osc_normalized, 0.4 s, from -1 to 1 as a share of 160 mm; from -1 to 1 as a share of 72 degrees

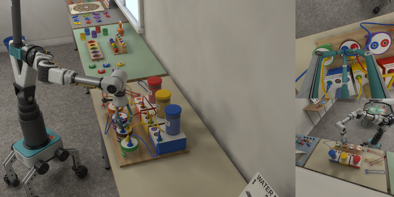R 112 -837 136, 0 0 -100, 97 25 0, 5, tips 0 -10 197, 9 4 198, -7 4 198. Base. Camera -835 -1926 1224, 61 58 -54, 67 -74 -3

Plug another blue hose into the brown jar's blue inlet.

[0.002, 0.002, 0.167, 0.000, 0.000, 0.000, 0.67, 0.000, -0.098, 0.018, 0.120, 0.071, 0.023, -0.120, 0.071, 0.021, 0.000, 0.000, 0.000]
